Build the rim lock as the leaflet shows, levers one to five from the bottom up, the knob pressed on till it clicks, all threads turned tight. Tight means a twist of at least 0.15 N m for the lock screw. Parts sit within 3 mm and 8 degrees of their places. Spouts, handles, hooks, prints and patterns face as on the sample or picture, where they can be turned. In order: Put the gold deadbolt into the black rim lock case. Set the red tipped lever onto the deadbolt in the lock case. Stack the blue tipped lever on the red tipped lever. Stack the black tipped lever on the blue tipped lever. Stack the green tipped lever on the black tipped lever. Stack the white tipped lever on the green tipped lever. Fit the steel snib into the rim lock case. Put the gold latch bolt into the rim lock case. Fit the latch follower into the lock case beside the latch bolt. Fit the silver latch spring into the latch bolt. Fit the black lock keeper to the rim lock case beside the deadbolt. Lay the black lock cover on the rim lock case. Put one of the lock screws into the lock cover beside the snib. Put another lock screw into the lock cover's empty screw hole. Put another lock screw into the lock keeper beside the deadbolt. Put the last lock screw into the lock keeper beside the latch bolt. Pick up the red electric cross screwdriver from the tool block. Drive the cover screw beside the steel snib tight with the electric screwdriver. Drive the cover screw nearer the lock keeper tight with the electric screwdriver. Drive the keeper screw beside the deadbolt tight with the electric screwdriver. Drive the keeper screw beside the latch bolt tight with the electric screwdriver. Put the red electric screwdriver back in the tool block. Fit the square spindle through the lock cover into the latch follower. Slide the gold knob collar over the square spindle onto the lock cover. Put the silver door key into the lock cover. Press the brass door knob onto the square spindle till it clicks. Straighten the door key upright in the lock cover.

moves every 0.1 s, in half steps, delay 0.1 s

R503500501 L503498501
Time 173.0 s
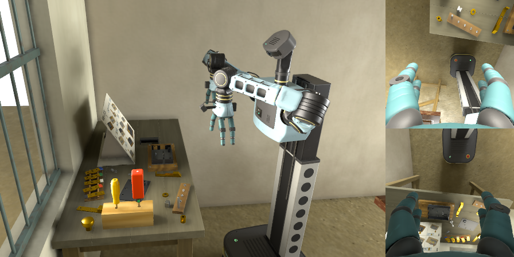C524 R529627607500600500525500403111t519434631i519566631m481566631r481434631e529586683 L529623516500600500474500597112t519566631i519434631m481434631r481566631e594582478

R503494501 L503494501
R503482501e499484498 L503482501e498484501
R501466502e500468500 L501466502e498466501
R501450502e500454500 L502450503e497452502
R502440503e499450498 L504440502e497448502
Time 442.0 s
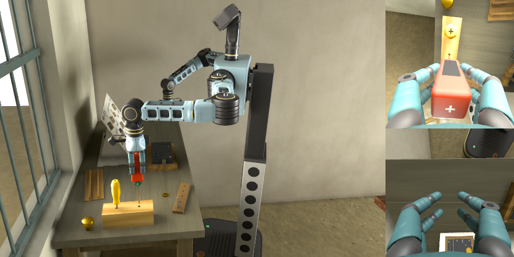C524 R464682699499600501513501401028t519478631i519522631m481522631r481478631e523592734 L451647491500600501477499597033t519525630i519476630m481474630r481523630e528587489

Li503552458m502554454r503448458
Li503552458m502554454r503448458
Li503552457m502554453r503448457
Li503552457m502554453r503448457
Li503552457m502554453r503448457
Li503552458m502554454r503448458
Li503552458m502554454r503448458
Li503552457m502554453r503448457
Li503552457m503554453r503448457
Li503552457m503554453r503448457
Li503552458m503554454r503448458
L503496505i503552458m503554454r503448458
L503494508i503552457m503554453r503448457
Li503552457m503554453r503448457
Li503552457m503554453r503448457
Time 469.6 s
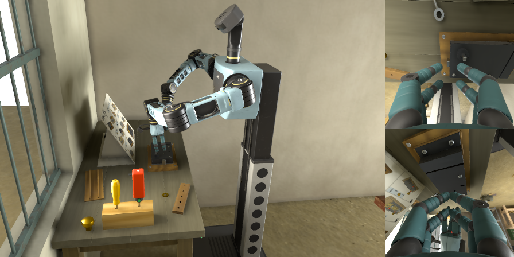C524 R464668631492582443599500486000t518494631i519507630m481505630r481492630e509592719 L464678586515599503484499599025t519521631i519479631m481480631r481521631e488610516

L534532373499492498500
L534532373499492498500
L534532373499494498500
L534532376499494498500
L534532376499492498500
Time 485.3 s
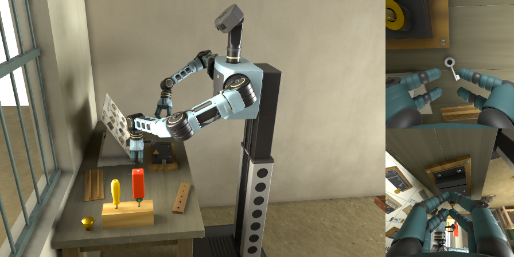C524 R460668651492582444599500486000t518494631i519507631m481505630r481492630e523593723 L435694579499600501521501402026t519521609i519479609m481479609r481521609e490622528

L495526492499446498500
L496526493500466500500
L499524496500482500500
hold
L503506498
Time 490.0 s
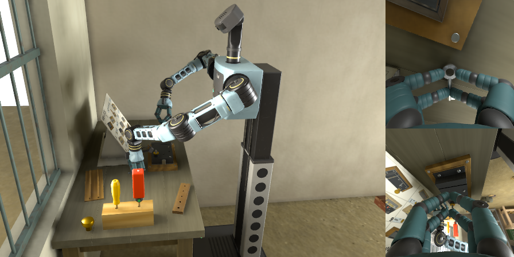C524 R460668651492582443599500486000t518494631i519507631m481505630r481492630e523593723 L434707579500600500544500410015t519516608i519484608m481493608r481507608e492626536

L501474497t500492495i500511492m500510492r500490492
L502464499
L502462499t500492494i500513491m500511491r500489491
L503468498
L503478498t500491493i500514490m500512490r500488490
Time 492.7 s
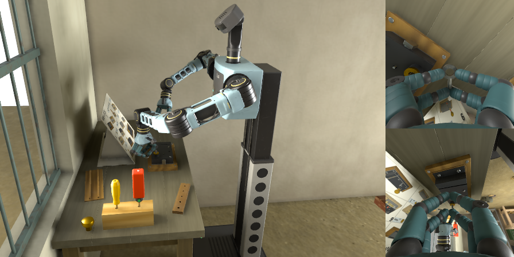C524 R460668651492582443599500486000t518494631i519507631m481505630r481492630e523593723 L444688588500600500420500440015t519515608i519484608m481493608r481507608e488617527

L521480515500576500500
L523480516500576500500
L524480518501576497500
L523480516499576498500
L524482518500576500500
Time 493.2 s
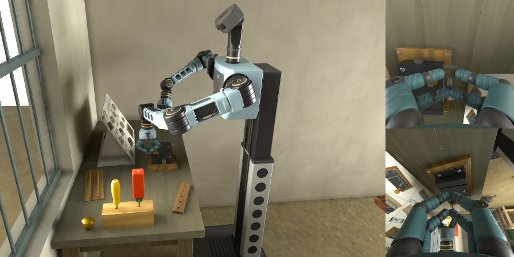C524 R460668651492582443599500486000t518494631i519507631m481505630r481492630e523593723 L448683592500600500400500495015t519515608i519484608m481493608r481507608e487614527

L524482518500576500500
L524482518500576500500
L523482516500576500500
L524482518500576500500
L524482518502576499500
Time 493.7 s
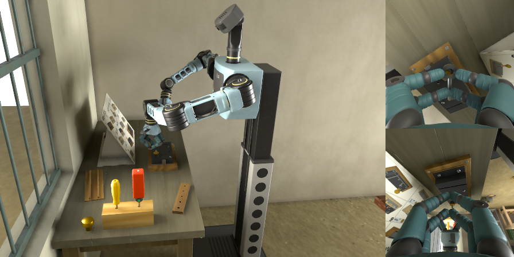C524 R460668651492582443599500486000t518494631i519507631m481505630r481492630e523593723 L453680596500600500415500552015t519515608i519484608m481493608r481507608e485611528

L524482518502576499500
L524482518500576500500
L523482516500576500500
L524482518500576500500
L524482518500574500500
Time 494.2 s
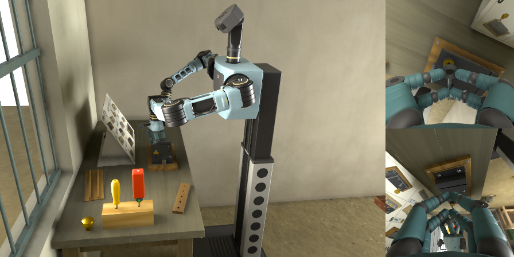C524 R460668651492582443599500486000t518494631i519507631m481505630r481492630e523593723 L458676600500600500459500591015t519515608i519484608m481493608r481507608e484608530

L524482518500574500500
L524482518500576500500
L524484518500576500500
L524482518502576499500
L524482518502576499500i500516485r500487490
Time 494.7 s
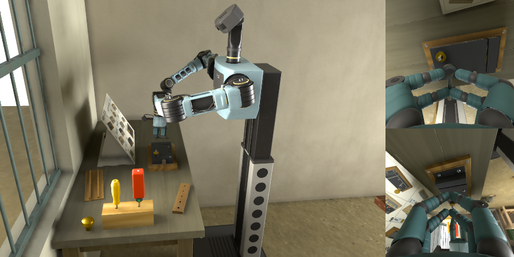C524 R460668651492582443599500486000t518494631i519507631m481505630r481492630e523593723 L462672605500600500516500599015t519515608i519484608m481493608r481507608e483604532

L523482516502576499500
L523482516500576500500
Rr500504499 L524482518500576500500
L524482518500576500500
Ri500497498 L524482518500576500500
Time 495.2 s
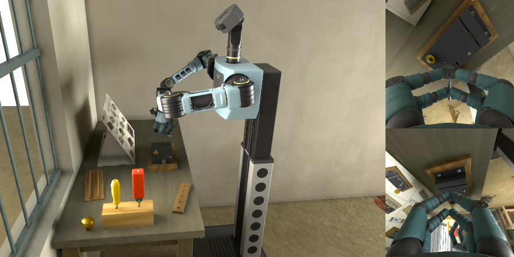C524 R460668651492582443599500486000t518494631i519507631m481505630r481492631e523593723 L467668609500600500569500573015t519516608i519484608m481493609r481507609e482601535

L523482516501576502500
L524482518500576500500
Rr500503498 L524484518503576501500
Ri500497499 L523486516508574502500
L521490515518568505500
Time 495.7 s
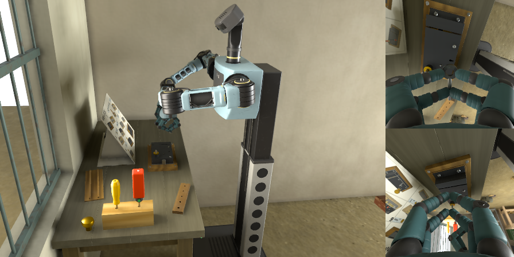C524 R460668651492582443599500486000t518494631i519507630m481505631r481492630e523593723 L472665614500600501598500522015t519516608i519484608m481493609r481507609e482599538

L516498506535552510500
L512508500554532513500
L507516493568516513500
L506522491574506511500
L505524492576500510500
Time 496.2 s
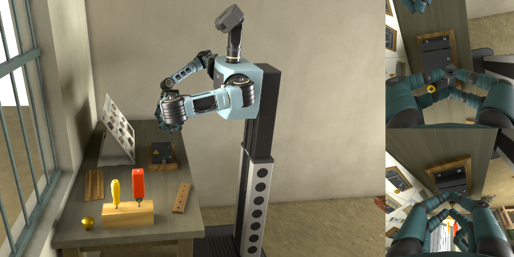C524 R460668651492582443599500486000t518494631i519507630m481505630r481492630e523593723 L474667615494591540600508497015t519516608i519485608m481493609r481507609e486606518

L505524492578498509500
L506526494578500509500
L506526494578500509500
L508524497570500509500e528506465
L502522496560496508500e463434510
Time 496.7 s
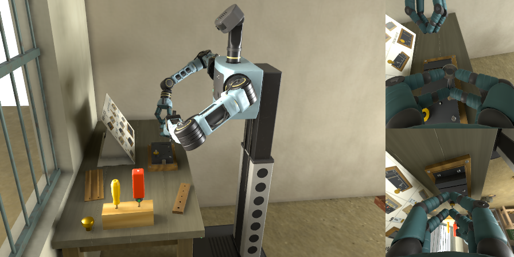C524 R461668651492582443599500486000t518494631i519507630m481505630r481492630e523593723 L475671616490554584599514503015t519516608i519485608m481493609r481507609e500618500

L493520493550494508500e435414543
L487522487551494509500e448454553
L495520492557500511500e483522544
L506526494552502507500e511566531
L509534496539502505500e522576524
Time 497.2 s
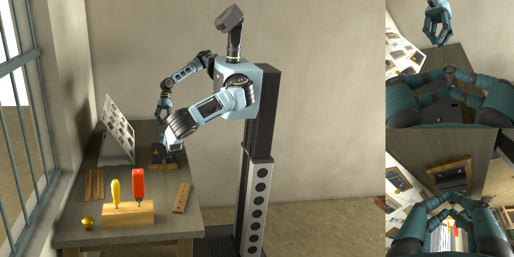C524 R460668651492582443599500486000t518494631i519507630m481505630r481492630e523593723 L473676615486515598598518512015t519516608i519485608m481493609r481507609e493613508

L508534497521500503500e519558519
L504526499
L502514499503500501500
hold
L502502499
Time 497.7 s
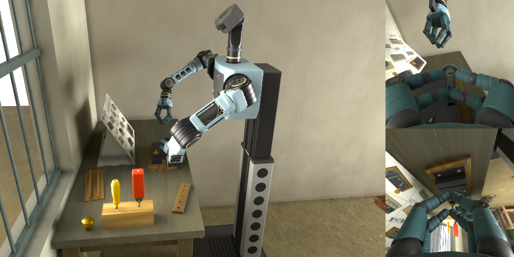C524 R460668651492582443599500486000t518494631i519507630m481505630r481492630e523593723 L474681615486505599597518513015t519516608i519485608m481493609r481507609e495621511

hold
Ri500496499
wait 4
L503502493
L501506490502500499500e508508495
L502508492e511512495
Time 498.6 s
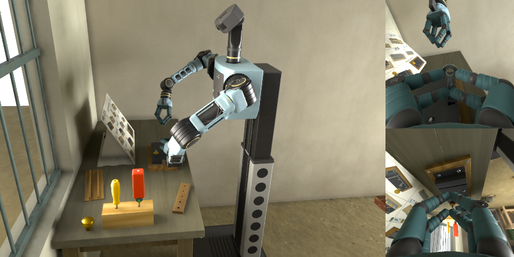C524 R460668651492582443599500486000t518494631i519507631m481505630r481492630e523593723 L474681615486505599598518513015t519516608i519485608m481493609r481507609e496622511

L501508494e509514496
L502506499
L499506503
L499504503
L501506502
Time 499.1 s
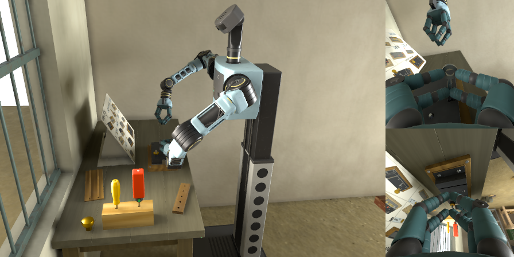C524 R460668651492582443599500486000t518494631i519507631m481505630r481492630e523593723 L473683615486504599598518513015t519516608i519485608m481493609r481507609e497624511

L502506499
L502506499
Ri500497498
hold
hold
hold
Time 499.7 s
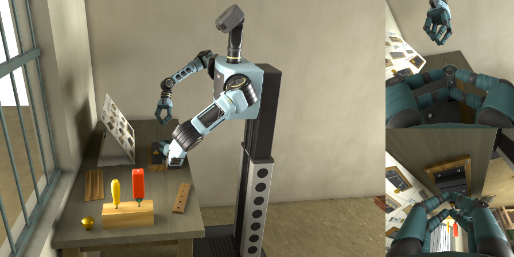C524 R461668651492582443599500486000t518494631i519507630m481505630r481492630e523593723 L473683615486504599598518513015t519516608i519484608m481493609r481507609e497624512

Ri500497499
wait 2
L502500496
L503492498
L504482499500498500500
L506474501
Rr500503499
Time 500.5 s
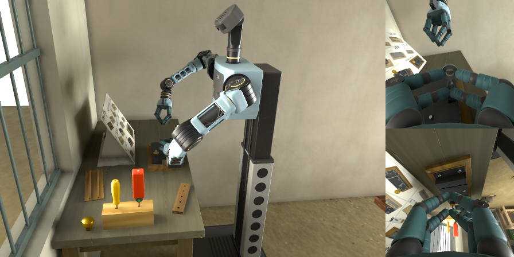C524 R460668651492582443599500486000t518494631i519507630m481505630r481492630e523593723 L473681615485505599598517514015t519516608i519485608m481493609r481507609e497623510

L504494499
L503502501502500499500
hold
Ri500496499
hold
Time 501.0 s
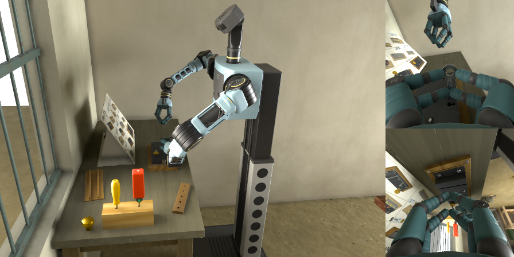C524 R460668651492582443599500486000t518494631i519507631m481505630r481492630e523593723 L474681615485504599598517514015t519516608i519485608m481493609r481507609e497623510

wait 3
L503502493500498500500
L502506492
L502508492499498503500
L501510494
L502508499
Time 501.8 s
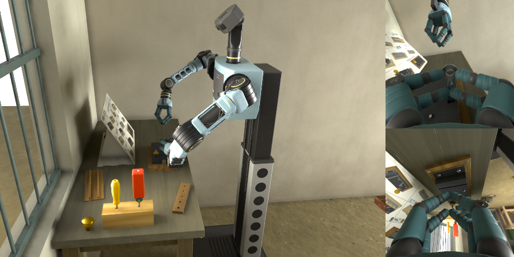C524 R460668651492582443599500486000t518494631i519507631m481505630r481492630e523593723 L474682614484504599597518515015t519516608i519485608m481493609r481507609e498624510

L501506502
L501506504
L499506503
L500506500
L501508497
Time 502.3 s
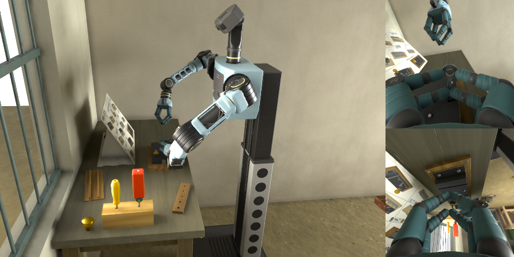C524 R461668651492582443599500486000t518494631i519507631m481505630r481492630e523593723 L473683615484504599597518515015t519516608i519485608m481493609r481507609e498625511

hold
hold
hold
hold
hold
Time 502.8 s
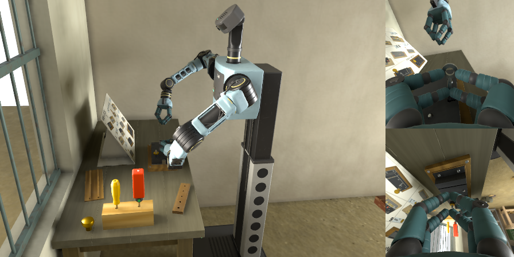C524 R461668651492582443599500486000t518494631i519507631m481505630r481492630e523593723 L473684615484504599597518515015t519515607i519484608m481493609r481507609e498625511

R502498499
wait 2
L502500496
Ri500497499 L502492496
L505482497
L506476498
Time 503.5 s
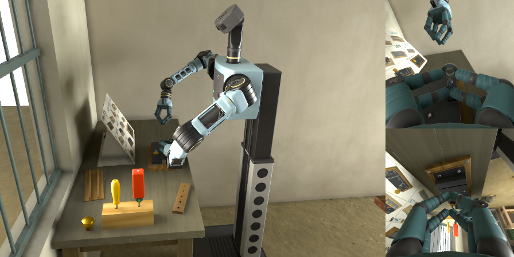C524 R460668651492582443599500486000t518494631i519507631m481505630r481492630e523593723 L473683615484505599597518515015t519515607i519484608m481493609r481507609e498624510

Ri500497498 L507484500502498499500
L504496499
hold
hold
hold
